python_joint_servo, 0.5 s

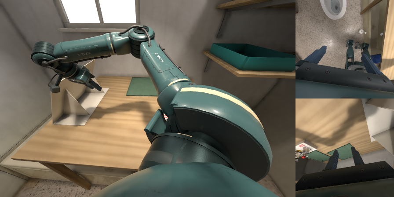R joints 117 38 -114 89 -93 106 -54, 509 -314 1046, 2 -53 -85, 99 12 -4, 40. L joints -5 125 37 118 -45 96 -136, 307 281 1163, 0 0 -100, 0 -100 0, 110. Torso joints 365. Base. Head -61 38. Camera 72 -75 1305, 39 -69 -61, -87 -49 0
right.servo_j([2.038, 0.661, -1.993, 1.557, -1.618, 1.844, -0.937])
right.gripper.move(0.040)
left.servo_j([-0.094, 2.179, 0.652, 2.056, -0.790, 1.679, -2.375])
left.gripper.move(0.110)
torso.move(0.365)
base.move(0.000, 0.000, 0.000)
head.move(-1.056, 0.661)

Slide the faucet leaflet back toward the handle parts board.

right.servo_j([2.079, 0.554, -2.073, 1.222, -1.349, 1.883, -0.856])
left.servo_j([-0.094, 2.180, 0.654, 2.054, -0.788, 1.680, -2.376])
torso.move(0.364)
